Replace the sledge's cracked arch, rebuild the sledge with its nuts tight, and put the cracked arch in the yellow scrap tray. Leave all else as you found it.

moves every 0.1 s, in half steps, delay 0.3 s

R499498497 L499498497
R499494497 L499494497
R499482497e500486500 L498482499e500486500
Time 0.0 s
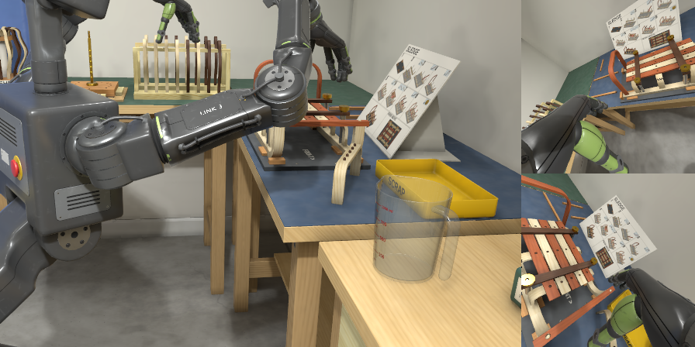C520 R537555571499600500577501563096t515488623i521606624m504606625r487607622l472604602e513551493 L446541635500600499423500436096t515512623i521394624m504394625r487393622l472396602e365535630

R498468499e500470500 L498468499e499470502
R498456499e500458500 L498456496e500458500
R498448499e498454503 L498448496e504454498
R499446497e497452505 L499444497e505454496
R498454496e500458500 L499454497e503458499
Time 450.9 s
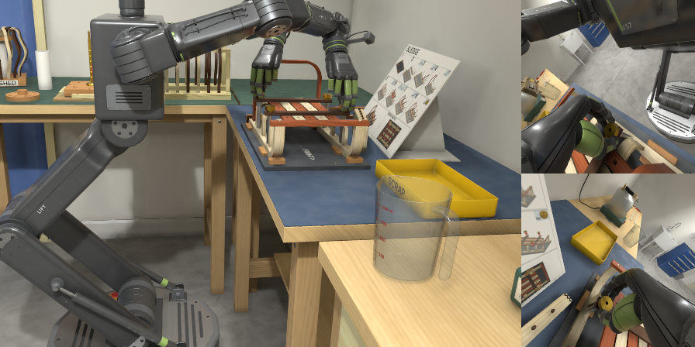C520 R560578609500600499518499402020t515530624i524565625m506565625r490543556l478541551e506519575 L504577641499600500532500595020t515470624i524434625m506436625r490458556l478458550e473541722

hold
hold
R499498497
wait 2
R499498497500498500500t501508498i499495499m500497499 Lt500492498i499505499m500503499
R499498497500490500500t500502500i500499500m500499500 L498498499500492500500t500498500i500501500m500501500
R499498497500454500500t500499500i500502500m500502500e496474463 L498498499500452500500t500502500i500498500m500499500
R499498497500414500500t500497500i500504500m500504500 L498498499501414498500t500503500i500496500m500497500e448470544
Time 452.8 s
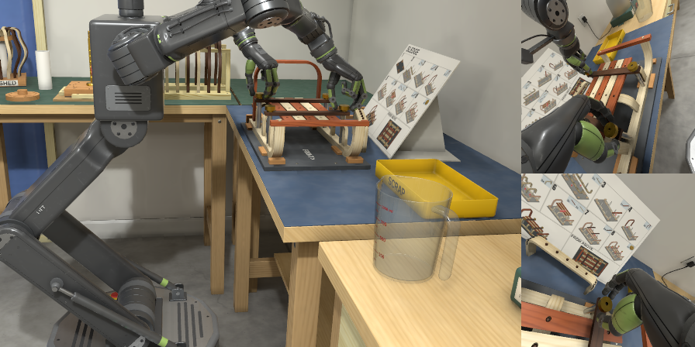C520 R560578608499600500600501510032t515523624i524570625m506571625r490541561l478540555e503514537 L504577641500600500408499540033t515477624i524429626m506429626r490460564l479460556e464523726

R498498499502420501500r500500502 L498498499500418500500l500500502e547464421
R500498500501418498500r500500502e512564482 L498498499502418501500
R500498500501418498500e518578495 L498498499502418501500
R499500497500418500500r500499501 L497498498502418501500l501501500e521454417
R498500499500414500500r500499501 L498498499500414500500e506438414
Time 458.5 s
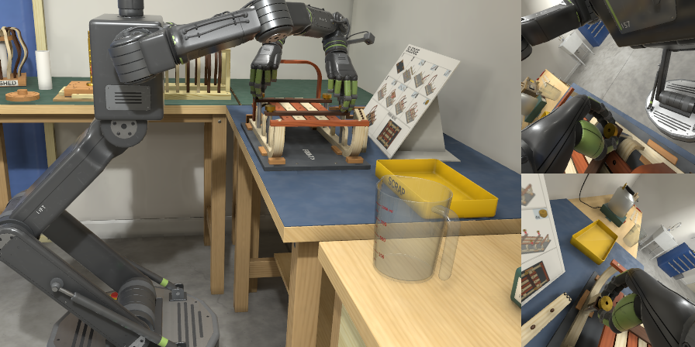C520 R560578609499600500518500402020t516529624i524565625m506565625r490543556l478542551e507522575 L504577641500600500532500595019t515471624i524437625m506436626r490457556l478459551e472540723

R498498499500448500500t499497500i500503500m500503500 L500498500502448501500t500503500i500496500m500497500
R499498497501412498500t500495500i500505500m500505500 L498498499502410501500t500505499i500494499m500495499r500500501e449472543
R497496498503404499500t500495500i500505500m500505500r500499502l500499501 L496496499499400502500t500505500i499494499m500495499r500501502l501502503
R495496497502410501500i500503500m500503500r500498506l501498505e493478418 L495496497499408502500r500502506l501502506
R498498496500414500500r500499504l501499504 L498498496499414502500i500499500m500499500r500501504l500501504
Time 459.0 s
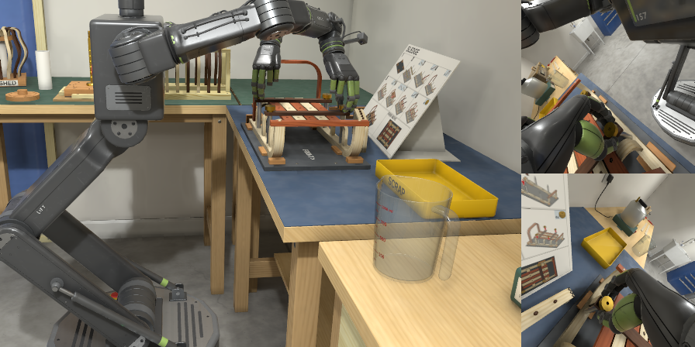C520 R560579609500600500551500414027t515526624i524568626m506568626r490543556l478542551e508518565 L505578642501600501497499600028t515474624i524431626m507431626r490457556l478459551e467537728

R499498497500416500500r500497504l501498504 L499498497500416500500r500501506l500500502
R499498497502418501500r500499505l501498503e490504423 L499498497500416500500i500501500r500501505l500500502e502456487
R498498496502418501500 L498498496500416500500
R498498496501416498500r500501503l500500502 L498498496500414500500r500500502e533454459
R498498496501410498500 L499498497500408500500l501500502
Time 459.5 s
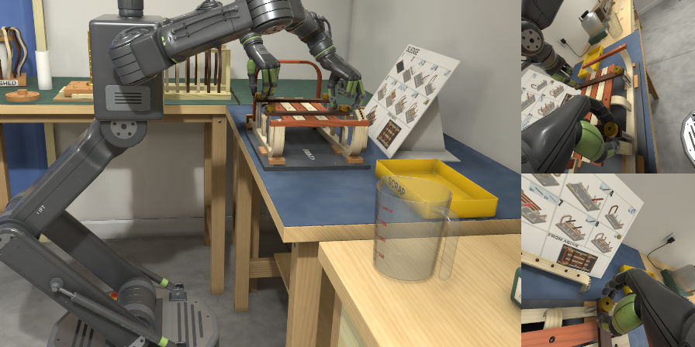C520 R560578609499600500598501479033t515523624i524571626m506571626r490540563l479538557e505516543 L504577642500600500425500566034t515477624i524429625m507429625r490460564l478461557e461527730

R499498497502412501500r500500501 L499498497500410500500
R499500497502418501500l500501501 L499498497500416500500e550460427
R501500498500420500500 L498498499500420500500
R500498500500422500500 L497498501502420501500
R497498501500422500500 L497498501502420501500e537474421
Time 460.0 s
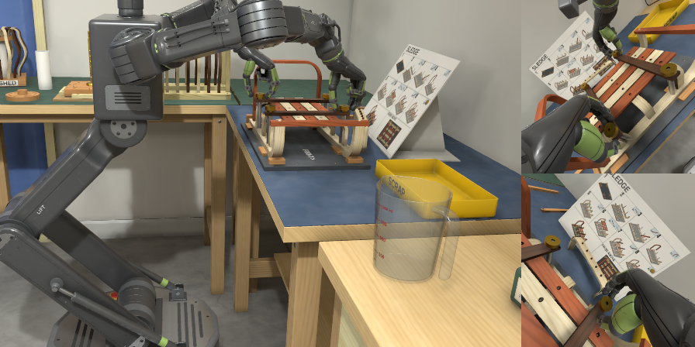C520 R560578608499600500586501550034t515523624i524571626m506571626r490540566l479538559e503522529 L504577641500600499400500498034t515477624i523429625m507429625r490460566l479461559e470518719

R498498499501420498500 L498498499502420501500e522458418
R500498500501414498500 L498498499500416500500e507444415
R497498501500408500500 L498498499500408500500e508460421
R496498502500404500500 L497498501500406500500e505470429
R498498503500414500500 L499498502500416500500e502480443
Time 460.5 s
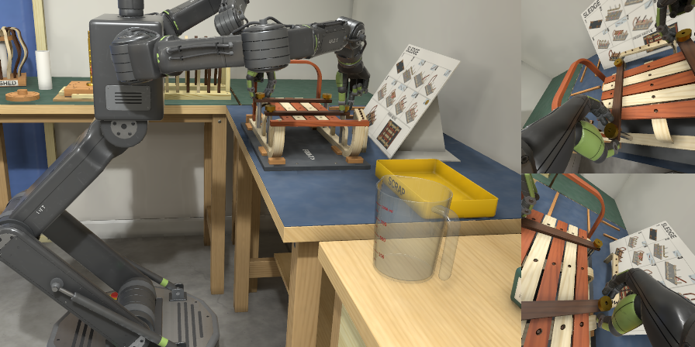C520 R560578608499600500522500598034t515523624i524571626m506571626r490540566l478539559e506535529 L504577641500600500434500425034t515477624i523429625m507429625r490460566l479461559e479505693

R499498504500424500500 L501498503500426500500e495478451
R499498502499432497500 L498498503500432500500
R497498501499454497500 L497498501500456500500e502496480
L497498501500482500500
hold
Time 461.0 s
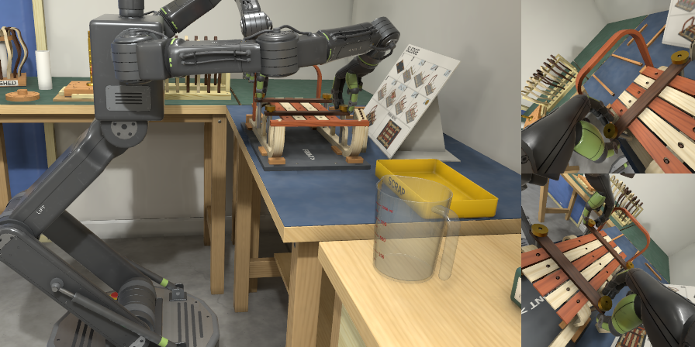C520 R560578608499600501448499585034t515523624i524571626m506571626r490540566l478539559e512538554 L505577641500600500506500400034t515477624i523429625m507429625r490460566l479461559e480499678

hold
hold
hold
R496498502t500509500i500489500m500489500 L497498501500502500500t500491500i500508500m500510500
R494496501t500512500i500487500m500487500 Lt500489500i500511500m500512500
